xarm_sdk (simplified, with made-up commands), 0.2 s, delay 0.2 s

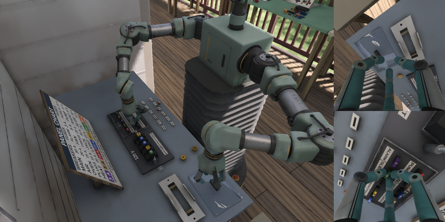R 500 -114 36, -10 -1 -99, 99 8 -10, 9, tips 0 -16 146, 8 7 143, -9 6 144. L 403 398 160, 0 0 -100, 100 7 0, 27, tips 0 22 147, 19 -11 147, -19 -11 147. Base. Camera 726 704 901, -33 -64 -69, -89 46 -1
right.set_servo_cartesian([499.6, -113.8, 35.5, -174.2, 0.0, 94.4])
right.set_gripper_position(56)
right.move_thumb(0.0, -16.0, 145.6)
right.move_index(8.1, 7.1, 143.2)
right.move_middle(-9.5, 5.9, 144.0)
left.set_servo_cartesian([403.3, 397.8, 160.0, 179.8, 0.1, 94.1])
left.set_gripper_position(164)
left.move_thumb(0.0, 21.9, 146.5)
left.move_index(19.1, -10.5, 147.0)
left.move_middle(-18.6, -10.6, 146.8)
base.move(0.0, 0.0, 0.0)

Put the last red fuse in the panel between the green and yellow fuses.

right.set_servo_cartesian([494.8, -114.6, 51.1, -175.5, -0.1, 93.7])
right.set_gripper_position(109)
right.move_thumb(0.0, -17.4, 146.5)
right.move_index(14.9, 8.7, 146.3)
right.move_middle(-14.3, 8.4, 146.1)
left.set_servo_cartesian([403.4, 397.9, 159.8, 179.8, 0.1, 94.1])
left.set_gripper_position(163)
left.move_thumb(0.0, 22.0, 146.5)
left.move_index(19.0, -10.5, 147.0)
left.move_middle(-18.5, -10.6, 146.9)
base.move(0.0, 0.1, 0.0)
